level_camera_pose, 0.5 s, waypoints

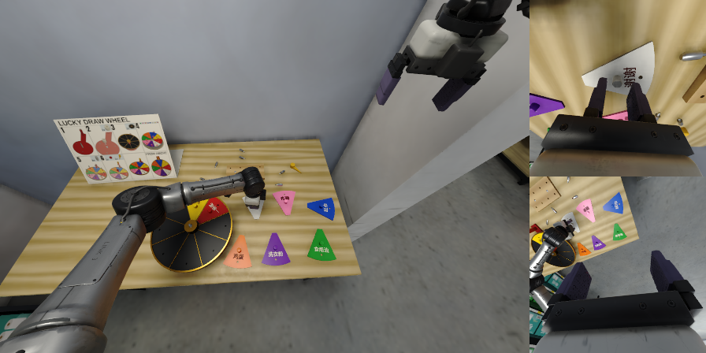R 275 191 307, 0 100 0, 98 0 -18, 94. L -43 692 331, 0 100 0, 11 0 99, 34. Base. Head 11 56. Camera 737, 0 83 56, 100 0 0
R569548327500600500598500482094 L489673333500600500511500599034 B500500500 E500500

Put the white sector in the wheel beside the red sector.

L489679333500600500511500599034
